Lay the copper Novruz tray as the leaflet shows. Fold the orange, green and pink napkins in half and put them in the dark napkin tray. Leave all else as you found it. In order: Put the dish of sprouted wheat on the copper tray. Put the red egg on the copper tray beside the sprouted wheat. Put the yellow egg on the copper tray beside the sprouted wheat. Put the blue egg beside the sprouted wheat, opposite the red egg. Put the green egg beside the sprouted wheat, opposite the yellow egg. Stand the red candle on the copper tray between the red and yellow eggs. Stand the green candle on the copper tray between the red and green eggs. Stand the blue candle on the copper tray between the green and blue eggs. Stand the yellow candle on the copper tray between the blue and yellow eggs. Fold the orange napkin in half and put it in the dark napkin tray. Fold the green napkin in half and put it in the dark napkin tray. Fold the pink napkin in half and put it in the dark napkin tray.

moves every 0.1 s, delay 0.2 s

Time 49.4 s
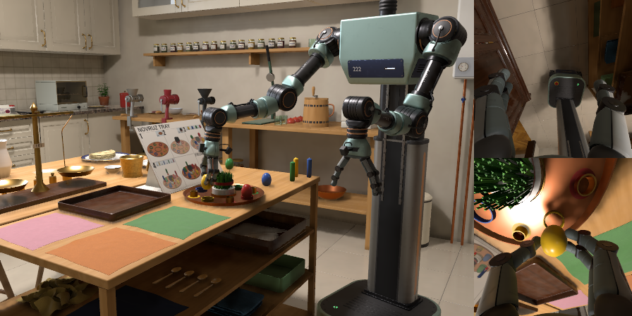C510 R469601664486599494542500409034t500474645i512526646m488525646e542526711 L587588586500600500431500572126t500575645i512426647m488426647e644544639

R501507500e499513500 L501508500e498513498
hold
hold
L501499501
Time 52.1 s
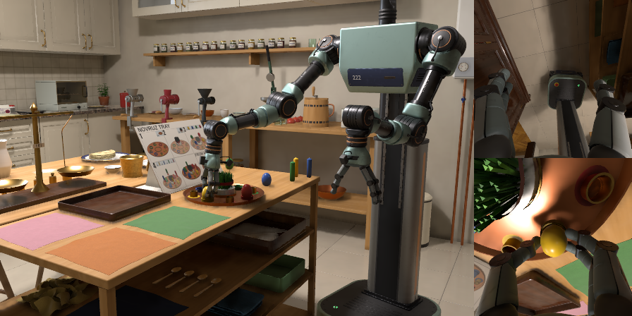C510 R469612663486599494542500409035t500474646i512526646m488525647e542534710 L587593586500600500431500572126t500575645i512426647m488426647e644551639

Rt500499500i500501500m500501500
R501499500t500498500i500502500m500502500
Rt500497500i500503500m500504500
Rt500496500i500504500m500504500
Rt500489500i500511500m500511500
Ri500509500
hold
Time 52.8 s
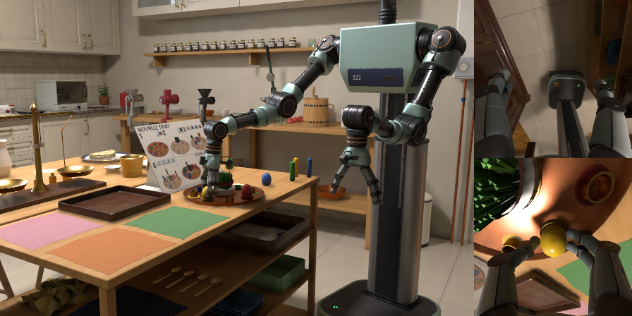C510 R469612663486599494542500409042t500471646i512530647m488529647e542533710 L587593586500600500431500572126t500575645i512426647m488426647e644552639

hold
hold
hold
hold
R501498501
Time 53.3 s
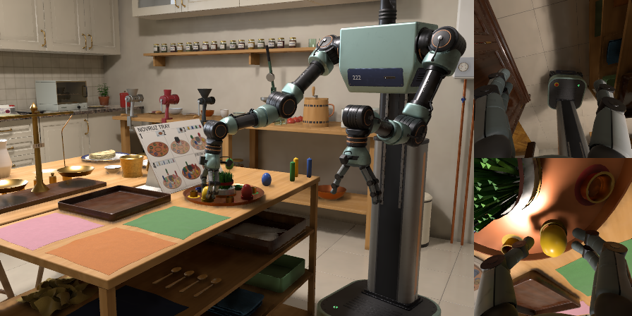C510 R469612663486599494542500409060t500461646i512538646m488538647e542533710 L587593586500600500431500572126t500575645i512426647m488426647e644552639

hold
R502497501
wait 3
R501496501 L501497500
R501490501e497487498 L501490500e499490498
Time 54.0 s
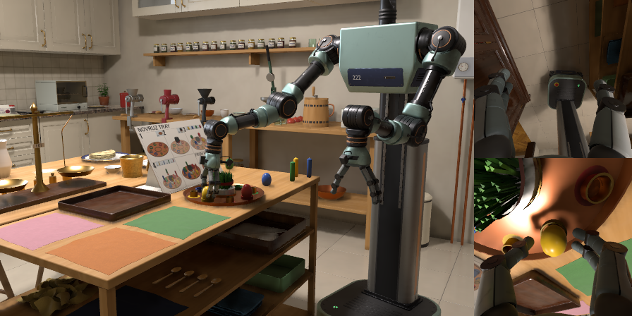C510 R469611663486599494542500409060t500461646i512538646m488538647e542534710 L587593586500600500431500572126t500575645i512426647m488426647e644551639

R501482501e497477497 L501481500e499481499
R502475500e498473497 L501476501e499476499
R503476501e499476498 L502477501e499478499
R502478500e498476497 L501479500e499478498
